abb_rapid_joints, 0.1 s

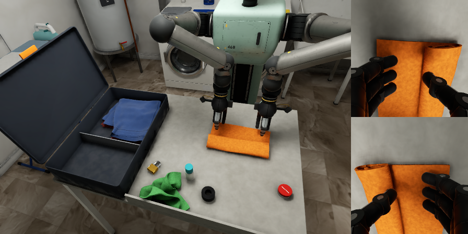R joints 113 12 -121 130 -62 -11 22, 401 -60 60, 23 -1 -97, -97 -1 -23, 36, tips 0 -27 145, 23 26 146, 0 26 147, -23 26 146. L joints 113 29 -124 139 -64 -16 13, 395 145 63, 23 0 -97, 97 0 23, 37, tips 0 28 145, 23 -26 147, 0 -26 146, -23 -26 146. Torso joints 686. Base. Camera 1142 62 853, -65 -30 -70, -32 94 -10
T_ROB_R: MoveAbsJ [112.5,12.1,-120.9,130.2,-62.1,-11.1,22.4], vmax, fine, tool0;
T_ROB_R: g_MoveTo 36.0;
T_ROB_R: Set_thumb [0.0,-27.5,144.8];
T_ROB_R: Set_index [23.0,26.1,146.5];
T_ROB_R: Set_middle [0.0,26.2,146.7];
T_ROB_R: Set_ring [-23.0,26.3,146.4];
T_ROB_L: MoveAbsJ [112.6,29.3,-123.9,138.5,-64.0,-16.0,13.1], vmax, fine, tool0;
T_ROB_L: g_MoveTo 36.6;
T_ROB_L: Set_thumb [0.0,28.0,144.7];
T_ROB_L: Set_index [23.0,-25.8,146.5];
T_ROB_L: Set_middle [0.0,-26.4,146.4];
T_ROB_L: Set_ring [-23.0,-26.2,146.3];
Set_torso [686.5];
Set_base [0.0,0.0,0.0];

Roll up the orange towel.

T_ROB_R: MoveAbsJ [112.4,13.0,-120.9,128.1,-61.6,-9.2,19.5], vmax, fine, tool0;
T_ROB_R: g_MoveTo 43.6;
T_ROB_R: Set_thumb [0.0,-33.0,144.8];
T_ROB_R: Set_index [23.0,31.6,146.4];
T_ROB_R: Set_middle [0.0,31.2,146.7];
T_ROB_R: Set_ring [-23.0,31.3,146.4];
T_ROB_L: MoveAbsJ [112.6,30.4,-123.6,136.1,-63.4,-13.5,9.9], vmax, fine, tool0;
T_ROB_L: g_MoveTo 45.0;
T_ROB_L: Set_thumb [0.0,33.5,144.7];
T_ROB_L: Set_index [23.0,-31.8,146.5];
T_ROB_L: Set_middle [0.0,-31.9,146.4];
T_ROB_L: Set_ring [-23.0,-31.7,146.2];
Set_base [-0.1,0.0,0.0];
